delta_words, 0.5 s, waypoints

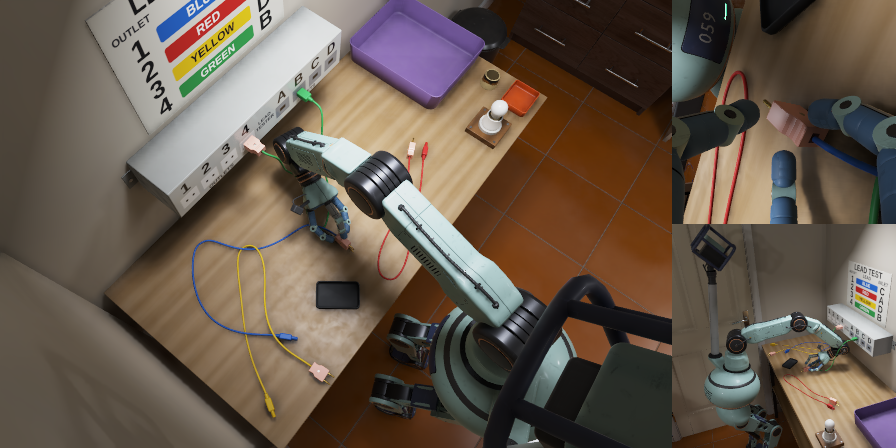R 60 1158 466, 49 51 -71, -28 86 42, 37, tips 0 -27 147, 23 13 147, -23 13 147. Base. Camera 1978, 4 92 39, 100 -4 0

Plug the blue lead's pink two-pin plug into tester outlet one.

R right 11 down 15 near 12 tipnear 1 ccw 1 tipright 1 open 1t500500500i500501500m500500500 B500500500
